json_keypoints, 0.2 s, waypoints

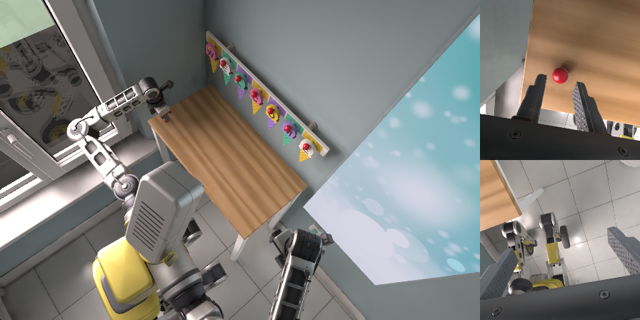R 330 -233 287, 0 0 -100, 0 -100 0, 110. L 299 513 49, 13 2 -99, 12 -99 0, 33. Base. Camera 98 -226 1178, 29 32 -90, 84 -54 8
{"right": {"points": [329.9, -233.2, 406.5, 330.1, -168.1, 286.6, 330.0, -298.1, 286.5]}, "left": {"points": [282.8, 510.8, 167.8, 302.1, 486.5, 48.8, 295.7, 539.5, 48.9]}, "base": [0.0, 0.0, 0.000]}

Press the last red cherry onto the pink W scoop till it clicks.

{"right": {"points": [329.8, -233.1, 406.5, 330.0, -168.0, 286.5, 329.8, -298.0, 286.5]}, "left": {"points": [282.5, 510.8, 167.3, 302.0, 486.6, 48.4, 295.6, 539.6, 48.5]}, "base": [0.1, 0.0, 0.000]}
